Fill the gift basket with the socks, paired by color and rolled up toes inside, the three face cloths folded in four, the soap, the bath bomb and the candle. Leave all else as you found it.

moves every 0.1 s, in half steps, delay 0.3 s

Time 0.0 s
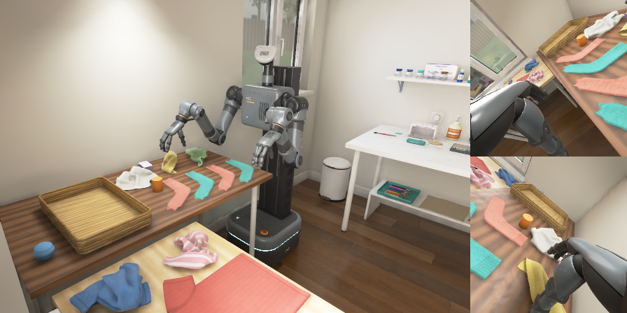C521 R421631617499600500430500429096t517487622i529606624m506607625r482607621e474640693 L533626563500600500570499571096t517513622i529394623m506393625r482393621e580648622

hold
R500496500 L500496500
R500484500e500486500 L500486500e500486500
R500470500e500470500 L500470500e501470503
R500458500e500458500 L500458500e500458500
R502450501e497454497 L500448500e496456494
R500446500e497454497 L500446500e495454491
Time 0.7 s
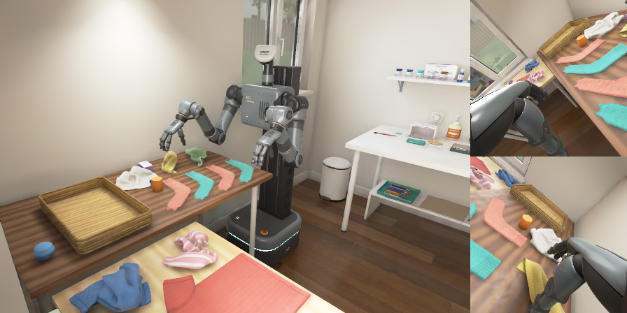C521 R421628617499600500430500429096t517487622i529606624m506607625r482607621e473639693 L533624563500600500570499571096t517513622i529394623m506393625r482393621e580647622

R500454500e499456497 L500454500e499456497
R500460500e502458501 L500460500e501458503
R500458500e500458500 L501458503e500458500
R500458500e500458500 L501458503e500458500
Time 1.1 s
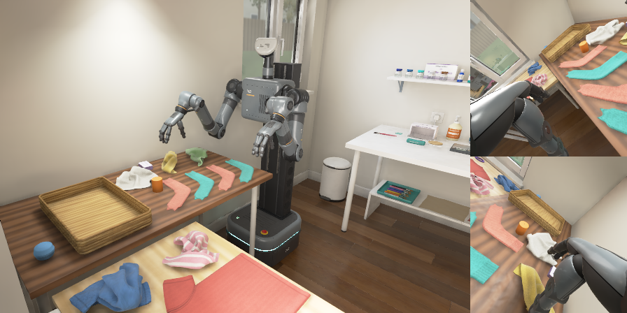C521 R421617617499600500430499429096t517487622i529606624m506607625r482607621e473629692 L533613563500600500570500571096t517513622i529394623m506393625r482393621e579638621

R499458502e500458500 L500458500e500458500
R499460502e501460503 L500460500e502458501
R500460500e501460503 L500460500e501458503
R502460501e501460503 L500462500e501458503
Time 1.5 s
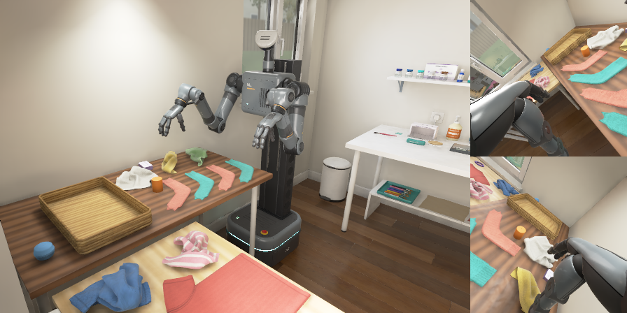C521 R421607617499600500430500429096t517487622i529606624m506607625r482607621e473618692 L534603563500600500570499571096t517513622i529394623m506393625r482393621e579626621

R502468501e503462503 L500468500e505462509
R500480500e504472506 L500480500e507470509
hold
L500498500
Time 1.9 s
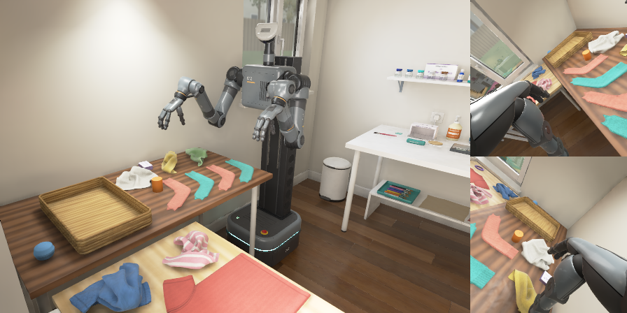C521 R421599617499600500430500429096t517487622i529606624m506607625r482607621e473609693 L533595563500600500570500571096t517513622i529394623m506393625r482393621e580617621

hold
hold
hold
B500500501
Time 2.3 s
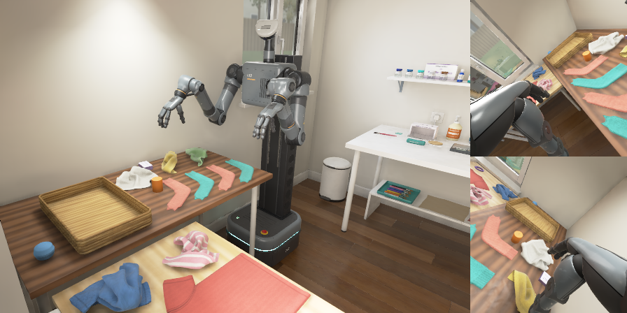C521 R421598617499600500430500429096t517487622i529606624m506607625r482607621e474607693 L534594563500600500570499571096t517513622i529394623m506393625r482393621e580616622

R500498500 B500500507
B500500517
B500500529
R503498497 L503500499 B500500539
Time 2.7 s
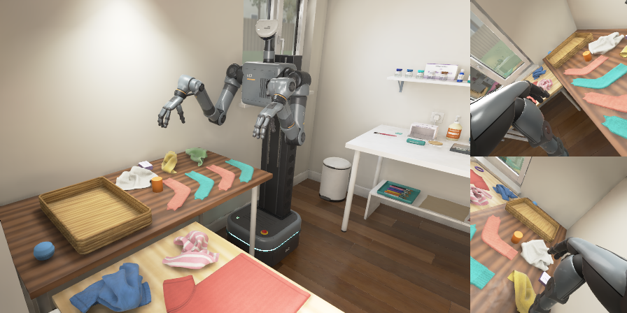C521 R422598617499600500430500428096t517487622i529606624m506607625r482607621e474607693 L534594563500600500570499571096t517513622i529394623m506393625r482393621e580616622

B500500548
L503500499 B500500556
B500500562
R501500498 L502500501 B500500568
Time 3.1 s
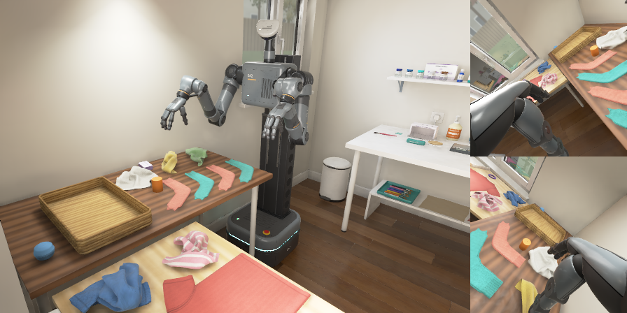C521 R431598602499600500439500421096t517487622i529606623m506607625r482607621e474607684 L548594561500600500562499579096t517513622i529394623m506393625r482393621e588616625

B500500573
B500500577
L502498501e491500501 B500500580
B500500582
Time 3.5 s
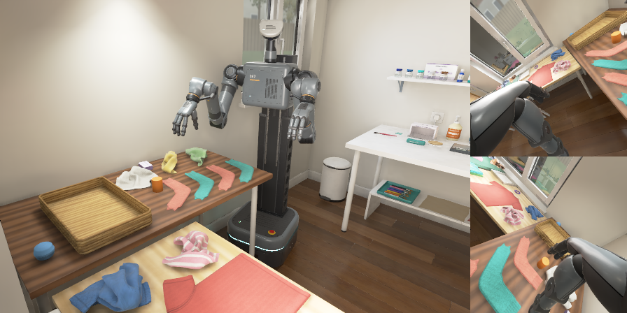C521 R452598579499600500455500411096t517487622i529606624m506607625r482607621e478607667 L575594563500600500545499589096t517513622i529394623m506393625r482393621e601616633

B500500582
R502500501 B500500580
B500500577
B500500573
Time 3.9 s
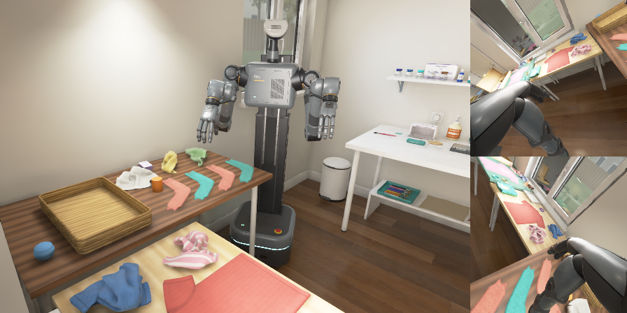C521 R478598560499600500475500403096t517487622i529606623m506607625r482607621e484607654 L602594570500600500525499597096t517513622i529394623m506393625r482393621e610616643

B500500568
R497498501 B500500561
B500500554
R497500501 L498500499 B500500545
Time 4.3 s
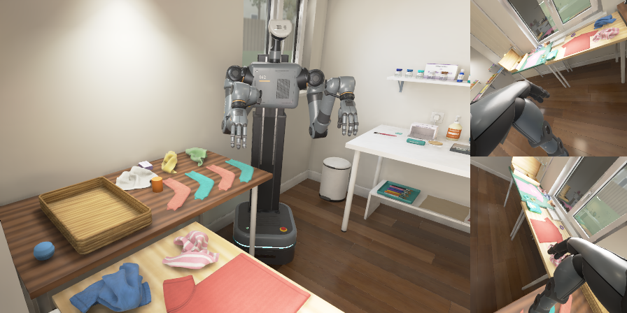C521 R514598545499600500500500400096t517487622i529606623m506607625r482607621e498607636 L632594585500600501500499600096t517513622i529394623m506393625r482393621e622616660

B500500536
R497500501 B500500526
B500500516
R496500500 L496500499e507500503
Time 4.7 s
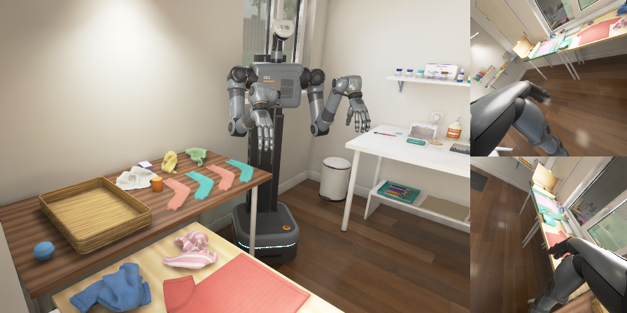C521 R534598541499600500513500401096t517487622i529606623m506607625r482607621e505607629 L645594596500600500487500599096t517513622i529394623m506393625r482393621e626616668

hold
hold
hold
hold
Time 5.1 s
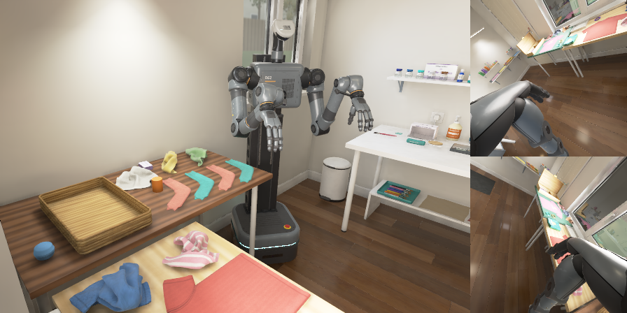C521 R540598540499600499517500402096t517487622i529606623m506607625r482607621e508607627 L649594600500600501483499599096t517513622i529394623m506393625r482393621e627616672

hold
B500500504
B500500516
B500500533
R504500501 L504500501 B500500549
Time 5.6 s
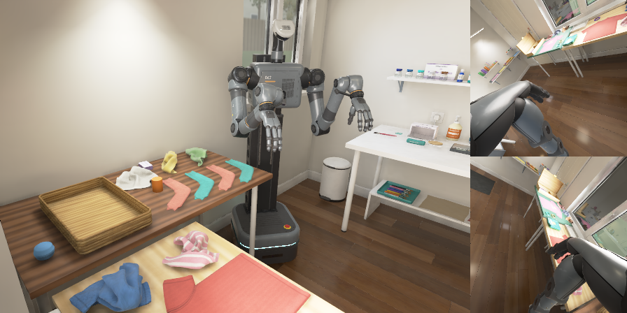C521 R539598540499600499517500401096t517487622i529606623m506607625r482607621e508607627 L648594600500600501483499599096t517513622i529394623m506393625r482393621e628616672

R506498500 B500500561
L503500503 B500500568
R502500501 B500500570
L499500502 B500500568
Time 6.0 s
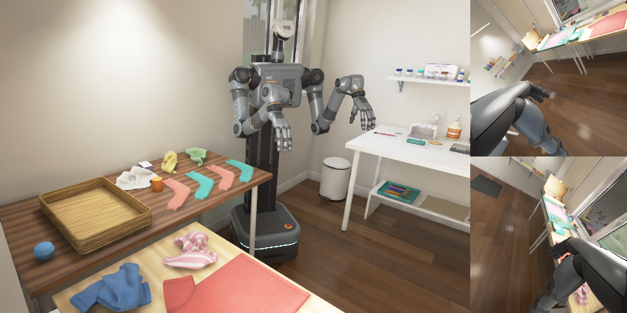C521 R552598539500600499525500403096t517487622i529606623m506607625r482607621e514608623 L656594607500600501475499597096t517513622i529394623m506393625r482393621e629616678

B500500564
B502500562
B501500542
B500500522
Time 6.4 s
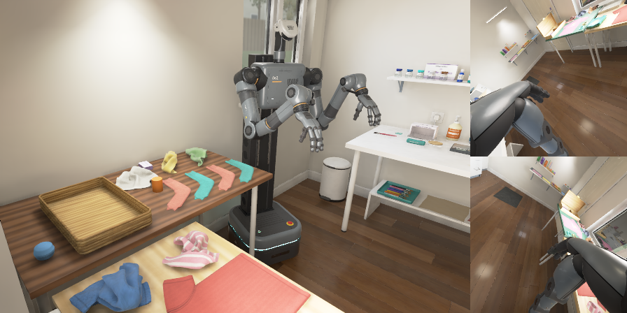C521 R581598542499600499543500410096t517487622i529606623m506607625r482607621e527607617 L670594629500600500457499590096t517513622i529394623m506393625r482393621e630616693

R492498499 L495498496 B502500506
R490498498 L493496495 B513500498
B527500497
B534500499
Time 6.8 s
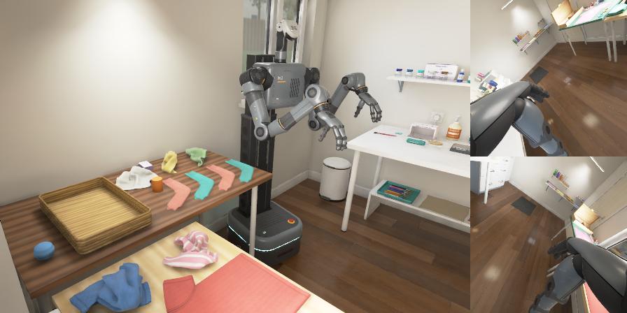C521 R604598547499600499555500417096t517487622i529606623m506607625r482607621e539607613 L679594645499600500445499583096t517513622i529394623m506393625r482393621e630616703

B530500500
B517500501
hold
B500500501
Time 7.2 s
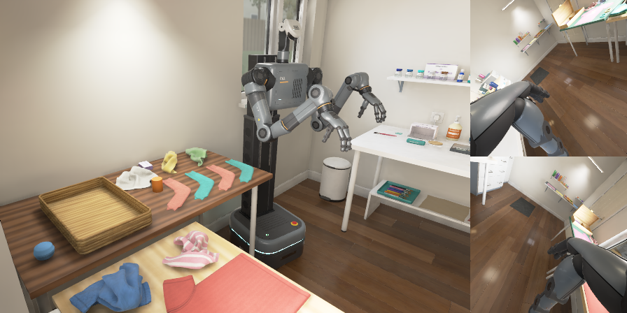C521 R607598538500600499555499417096t517487622i529606623m506607625r482607621e544607605 L683594636500600500445500584096t517513622i529394623m506393625r482393621e636616695

B501500500
L501502498 B503500500
B504500500
B505500500
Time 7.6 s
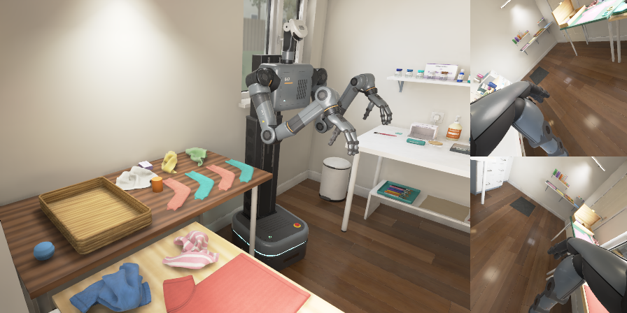C521 R609598535500600499555500417096t517487622i529606623m506607625r482607621e546607601 L686594633500600500445500583096t517513622i529394623m506393625r482393621e638616691

B506500500
B507500500
B507500500
B508500500
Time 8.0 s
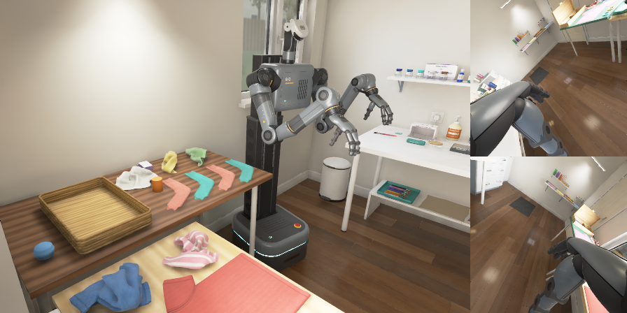C521 R611599533499600500555500417096t517487622i529606623m506607625r482607621e547607600 L687594631500600501445499583096t517513622i529394623m506393625r482393621e639616690

B508500500
B509500500
B509500500
B510500500
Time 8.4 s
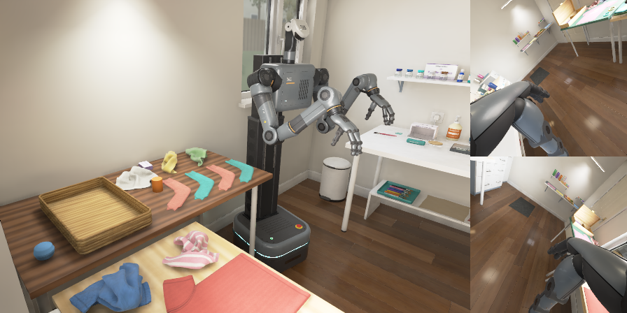C521 R612598531500600499555500417096t517487622i529606623m506607625r482607621e549607597 L689594629500600500445500583096t517513622i529394623m506393625r482393621e641616687

B510500500
B511500500
B511500500
B511500500
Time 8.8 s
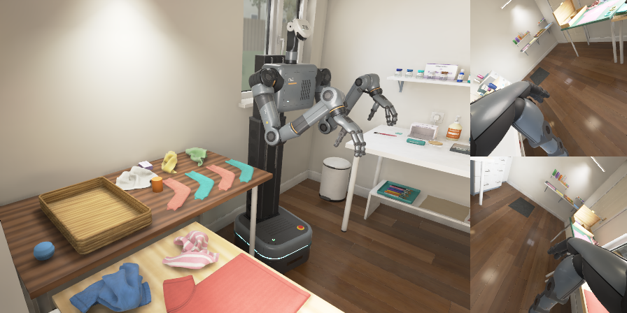C521 R615598527500600499555500417096t517487622i529606623m506607625r482607621e552607593 L691594625500600500445500583096t517513622i529394623m506393625r482393621e643616683

B511500500
B511500500
B510500500
B510500500
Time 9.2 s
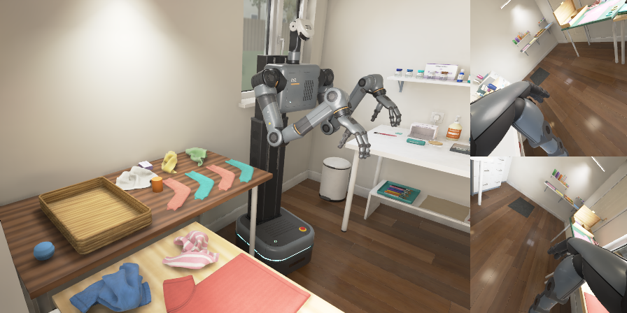C521 R617598523500600499555500417096t517487622i529606623m506607625r482607621e554607590 L693594622500600500445499583096t517513622i529394623m506393625r482393621e645616680

B510500500
B510500500
B509500500
B509500500
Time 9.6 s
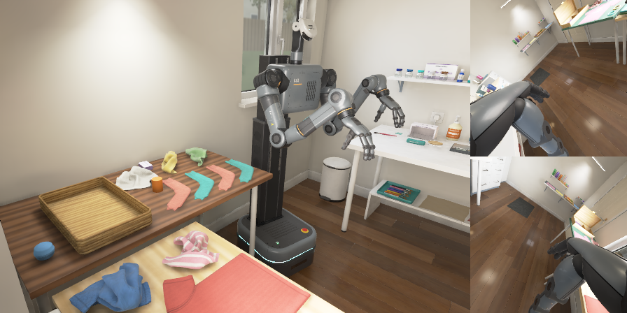C521 R620598519500600499555500417096t517487622i529606623m506607625r482607621e557607585 L696594617500600500445500583096t517513622i529394623m506393625r482393621e648616675

B508500500
B507500500
B506500500
B506500499
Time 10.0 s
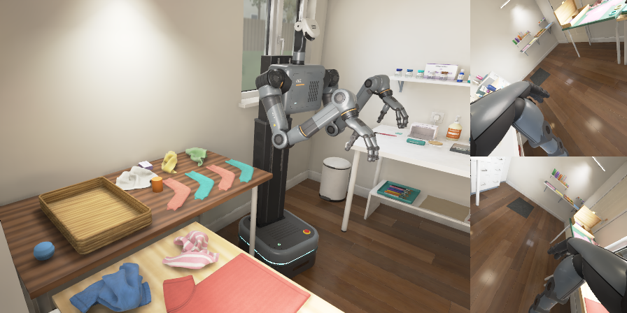C521 R622598516500600499555500417096t517487622i529606623m506607625r482607621e559607583 L698594614500600500445499583096t517513622i529394623m506393625r482393621e650616673

B505500499
B504500500
B503500500
B503500500
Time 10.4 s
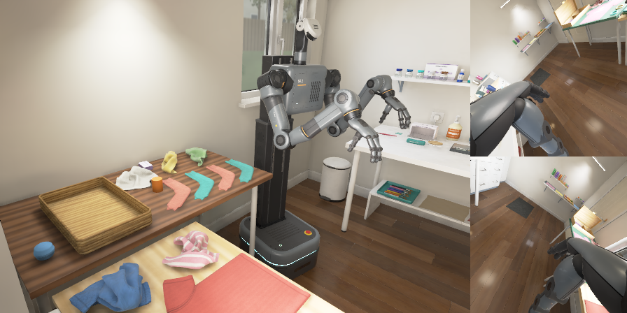C521 R623598514500600499555500417096t517487622i529606623m506607625r482607621e560607581 L700594612500600500445500583096t517513622i529394623m506393625r482393621e652616670

hold
hold
hold
hold
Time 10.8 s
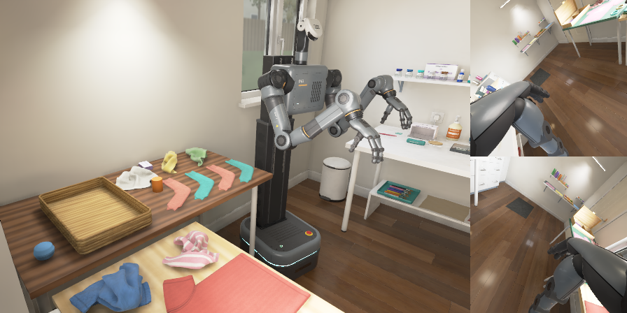C521 R624598513500600499555500417096t517487622i529606623m506607625r482607621e561607579 L700594611500600500445500584096t517513622i529394623m506393625r482393621e653616669

hold
hold
hold
hold
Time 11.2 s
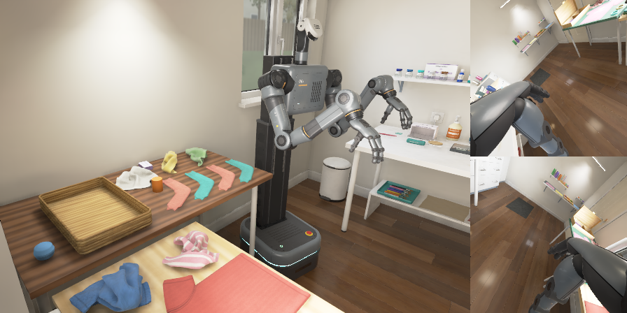C521 R624598512500600499555500417096t517487622i529606623m506607625r482607621e561607579 L701594611500600500445500584096t517513622i529394623m506393625r482393621e653616669

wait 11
B500500502
B500500506
B500500511
B500500512
B500500509
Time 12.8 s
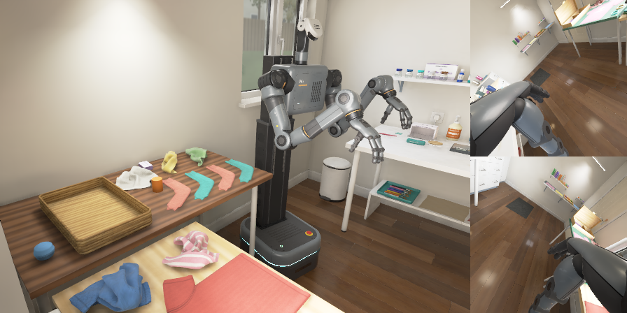C521 R624598512500600499555500417096t517487622i529606623m506607625r482607621e561607579 L701594611500600500445499583096t517513622i529394623m506393625r482393621e653616669

hold
hold
hold
hold
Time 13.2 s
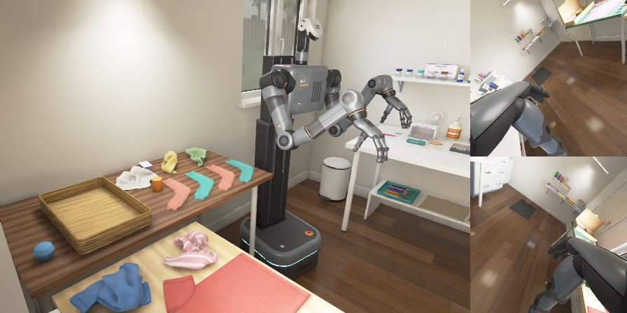C521 R629598514500600499558500418096t517487622i529606623m506607625r482607621e564607579 L702594615500600500442500582096t517513622i529394623m506393625r482393621e652616671

hold
B500500500
hold
hold
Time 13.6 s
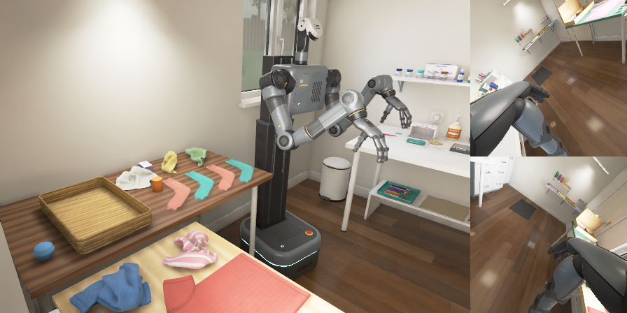C521 R629598514500600499558500418096t517487622i529606623m506607625r482607621e564607579 L702594614500600500442500582096t517513622i529394623m506393625r482393621e652616671

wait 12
B499500500
B491500500
B477500500
B462500500
B451500501
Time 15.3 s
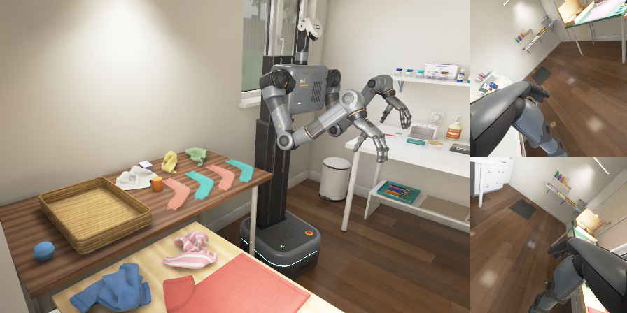C521 R629598514500600499558500418096t517487622i529606623m506607625r482607621e564607579 L702594614500600500442499582096t517513622i529394623m506393625r482393621e652616671

B446500501
B446500501
B454500501
B467500500
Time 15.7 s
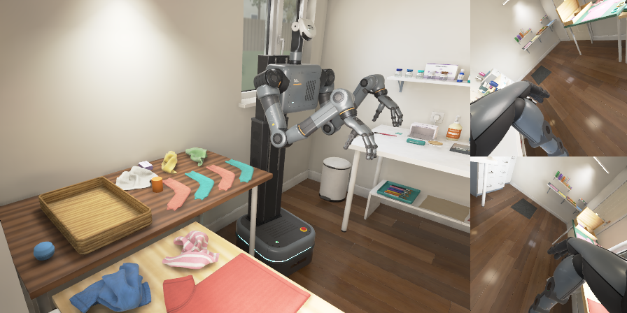C521 R621598526500600500558500418096t517487622i529606623m506607625r482607621e555607591 L694594626500600501442499582096t517513622i529394623m506393625r482393621e644616683

B482500500
B495500505
B501500518
B502500536
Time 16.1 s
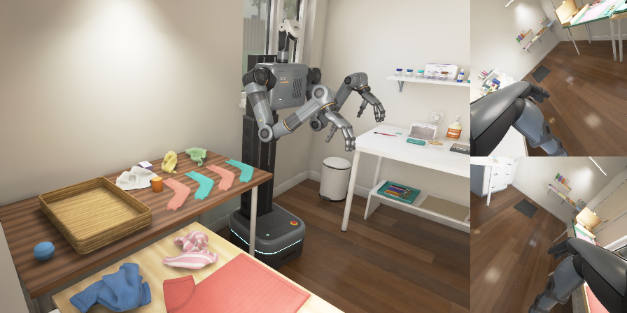C521 R608597544500600499558499418096t517487622i529606623m506607625r482607621e543608608 L681593645500600500442500582096t517513622i529394623m506393625r482393621e631616701

R503498503 L502500505 B501500552
R503496508 B500500563
Le496500494 B499500567
B499500566
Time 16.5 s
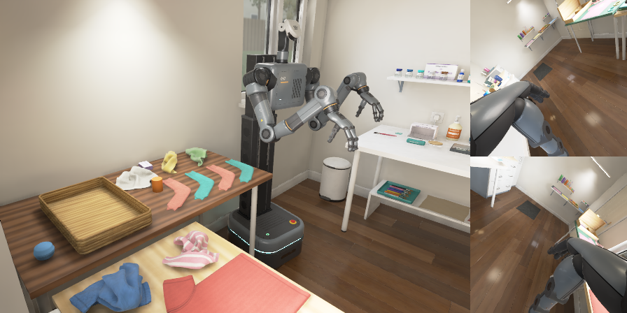C521 R618599546500600500563500423096t517487622i529606623m506607625r482607621e551607607 L684594652500600501437499577096t517513622i529394623m506393625r482393621e630616707

B500500560
B500500549
B500500534
R498498499 B500500516
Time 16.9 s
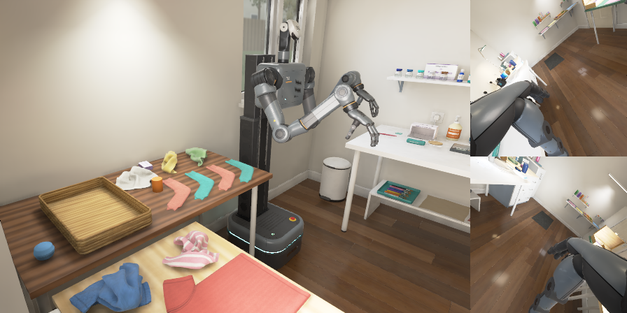C521 R642598560500600499576500435096t517487622i529606623m506607625r482607621e563607607 L689594675500600500424499565096t517513622i529394623m506393625r482393621e626616717

R495500496 L498498495 B504500503
B512500498
B524500498
B535500499
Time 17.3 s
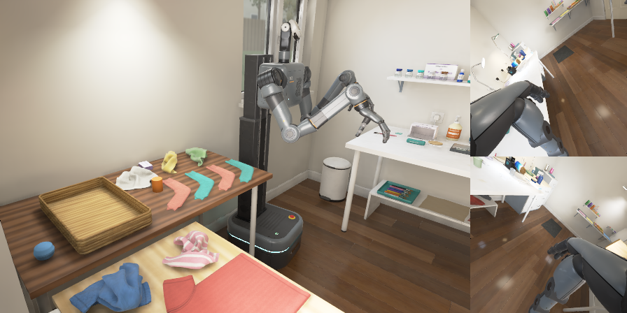C521 R656598571500600499583500444096t517487622i529606623m506607625r482607621e572607608 L689594690500600500417500556096t517513622i529394623m506393625r482393621e623616724

B544500499
L505504498 B552500499
R501500498 B559500499
B564500500
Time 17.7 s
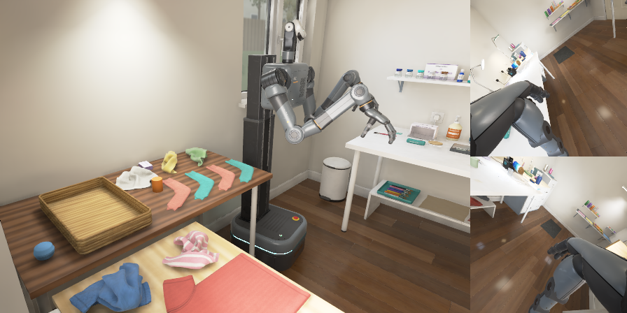C521 R662598565500600499582499443096t517487622i529606623m506607625r482607621e579607603 L696593684500600500418500557096t517513622i529394623m506393625r482393621e630616719

B566500500
B567500500
B565500499
B562500499
